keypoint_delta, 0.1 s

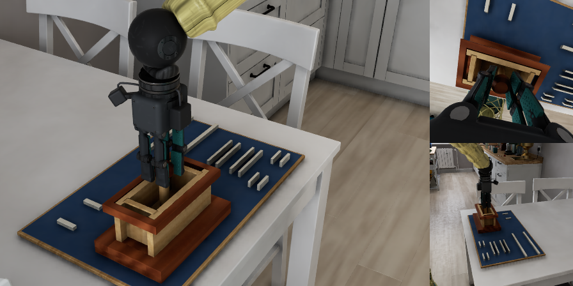R -78 552 818, 0 100 0, 53 -1 85, 30. Camera 1448, 1 52 85, 100 -2 0

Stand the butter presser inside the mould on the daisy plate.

R500500500489501483511500519
